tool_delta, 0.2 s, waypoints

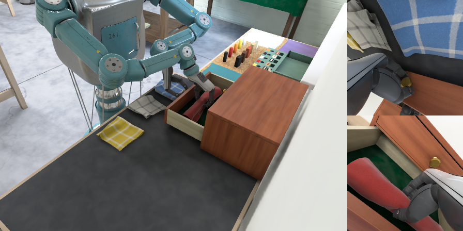R 166 632 798, 5 100 -4, 81 -7 -58, 23, tips 14 21 125, 20 59 126, 4 59 127. L 93 624 851, 89 26 -37, 45 -62 64, 2, tips 16 -36 123, 20 -60 125, 5 -46 121. Base. Camera 687, 4 67 74, 100 -6 0

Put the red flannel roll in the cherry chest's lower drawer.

R500499501502500500486t502526493i500486495m501491496 L499498498501500500498t505475489i500522490m500501500 B500499500
